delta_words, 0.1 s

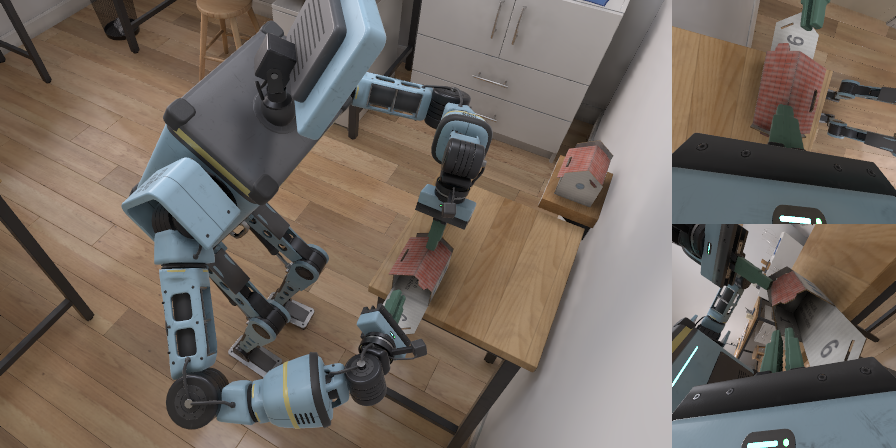R 133 934 530, 37 19 91, 57 73 -38, 6. L 214 900 647, -18 93 -33, -87 0 48, 0. Base. Camera 1006, 0 79 61, 100 0 0

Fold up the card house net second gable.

R left 21 down 19 near 44 tipnear 9 cw 3 tipright 10 close 6 L down 4 tipaway 0 open 1 B500500500
